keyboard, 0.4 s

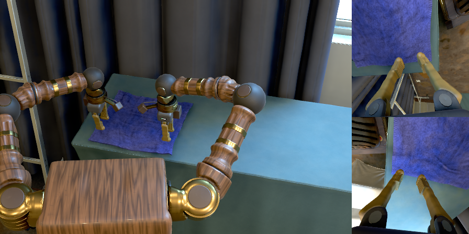R -27 1228 1441, 1 100 7, 24 -7 97, 32. L -257 1225 1500, 4 98 17, -23 18 -96, 32. Camera 2041, 0 63 78, 100 0 0

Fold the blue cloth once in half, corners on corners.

R> a6 f4 s24 k2 L> a3 f3 s25 k5 j1
